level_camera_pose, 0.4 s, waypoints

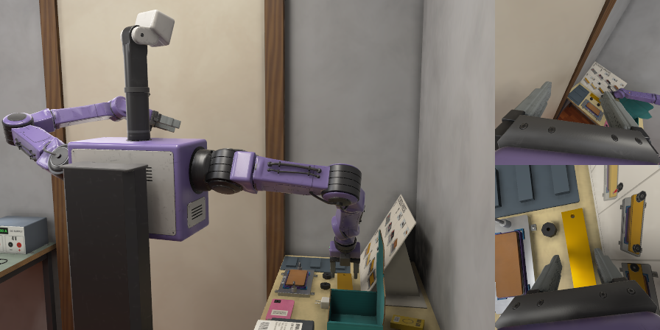R 314 592 1570, 8 90 44, 98 0 -18, 62. L -272 114 1825, 91 32 24, 32 -20 -93, 94. Base. Camera 1446, 0 14 99, 100 1 0
R579648642508590544598500482062 L432529706591532524532480407094 B500500500

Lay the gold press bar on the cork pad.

R580657644508590544598500483062
